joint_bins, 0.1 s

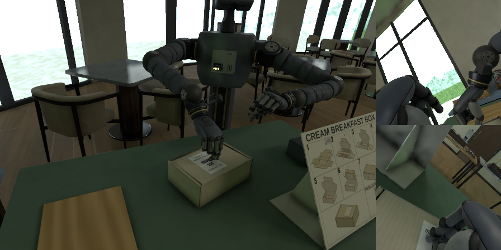R joints 87 13 -99 61 86 -36 9, 703 29 885, 10 10 -99, 74 66 14, 0, tips 16 48 119, 26 50 126, 5 46 124, -10 42 59, -22 40 54. L joints 51 61 -61 111 135 2 -55, 592 139 1001, 54 -62 -57, -51 30 -81, 8, tips 15 -30 124, 16 -64 126, 6 -43 74, -10 -40 66, -21 -39 60. Torso joints 632. Base. Camera 1351 63 1311, -88 -17 -44, -21 98 3

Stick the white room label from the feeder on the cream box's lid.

126 127 128 127 127 129 128 0 128 128 128 128 128 128 128 129 128 128 128 128 129 128 129 127 128 129 128 128 128 128 22 128 128 128 128 128 128 128 128 128 128 128 128 128 128 128 128 128 128 128
